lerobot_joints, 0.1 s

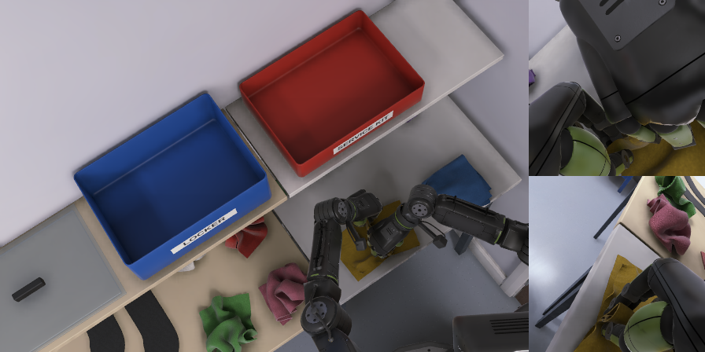R joints 27 26 -39 90 67 -74 -58, 426 -88 17, 1 0 -100, 2 100 0, 0, tips 15 36 125, 20 52 126, 7 49 126, -13 47 122, -27 49 109. L joints 61 -5 -77 35 95 -54 -65, 524 -102 14, -1 0 -100, 1 100 0, 0, tips 16 -32 123, 21 -47 124, 5 -46 125, -13 -47 122, -28 -49 109. Torso joints 471. Base. Camera 50 321 1932, 36 -13 -92, -55 -83 -10
{"right_j1.pos": 27.4, "right_j2.pos": 26.2, "right_j3.pos": -39.0, "right_j4.pos": 89.6, "right_j5.pos": 67.1, "right_j6.pos": -74.5, "right_j7.pos": -57.6, "right_grip.pos": 0, "right_thumb_x.pos": 15.0, "right_thumb_y.pos": 36.1, "right_thumb_z.pos": 124.5, "right_index_x.pos": 19.7, "right_index_y.pos": 51.9, "right_index_z.pos": 125.7, "right_middle_x.pos": 7.2, "right_middle_y.pos": 48.9, "right_middle_z.pos": 126.2, "right_ring_x.pos": -12.8, "right_ring_y.pos": 46.9, "right_ring_z.pos": 121.5, "right_little_x.pos": -27.2, "right_little_y.pos": 48.8, "right_little_z.pos": 109.0, "left_j1.pos": 60.6, "left_j2.pos": -5.0, "left_j3.pos": -77.2, "left_j4.pos": 35.0, "left_j5.pos": 95.4, "left_j6.pos": -54.3, "left_j7.pos": -65.4, "left_grip.pos": 0, "left_thumb_x.pos": 15.6, "left_thumb_y.pos": -32.5, "left_thumb_z.pos": 123.1, "left_index_x.pos": 21.1, "left_index_y.pos": -46.5, "left_index_z.pos": 124.4, "left_middle_x.pos": 5.4, "left_middle_y.pos": -45.9, "left_middle_z.pos": 124.6, "left_ring_x.pos": -12.9, "left_ring_y.pos": -46.8, "left_ring_z.pos": 121.9, "left_little_x.pos": -27.6, "left_little_y.pos": -49.2, "left_little_z.pos": 109.1, "t1.pos": 470.9, "forward.pos": 0.0, "left.pos": 0.0, "turn_left.pos": 0.0}

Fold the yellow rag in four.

{"right_j1.pos": 27.2, "right_j2.pos": 26.1, "right_j3.pos": -39.1, "right_j4.pos": 89.2, "right_j5.pos": 67.0, "right_j6.pos": -74.3, "right_j7.pos": -57.7, "right_grip.pos": 0, "right_thumb_x.pos": 19.6, "right_thumb_y.pos": 71.1, "right_thumb_z.pos": 107.1, "right_index_x.pos": 19.6, "right_index_y.pos": 32.6, "right_index_z.pos": 116.7, "right_middle_x.pos": 4.8, "right_middle_y.pos": 37.8, "right_middle_z.pos": 119.9, "right_ring_x.pos": -12.8, "right_ring_y.pos": 47.6, "right_ring_z.pos": 121.5, "right_little_x.pos": -27.2, "right_little_y.pos": 49.4, "right_little_z.pos": 108.9, "left_j1.pos": 60.4, "left_j2.pos": -5.1, "left_j3.pos": -77.2, "left_j4.pos": 34.5, "left_j5.pos": 95.5, "left_j6.pos": -54.3, "left_j7.pos": -65.8, "left_grip.pos": 0, "left_thumb_x.pos": 18.4, "left_thumb_y.pos": -62.7, "left_thumb_z.pos": 110.1, "left_index_x.pos": 19.0, "left_index_y.pos": -29.6, "left_index_z.pos": 116.0, "left_middle_x.pos": 5.2, "left_middle_y.pos": -37.9, "left_middle_z.pos": 120.1, "left_ring_x.pos": -12.9, "left_ring_y.pos": -47.2, "left_ring_z.pos": 121.5, "left_little_x.pos": -27.8, "left_little_y.pos": -49.9, "left_little_z.pos": 109.1, "t1.pos": 470.7, "forward.pos": -0.1, "left.pos": 0.0, "turn_left.pos": 0.0}
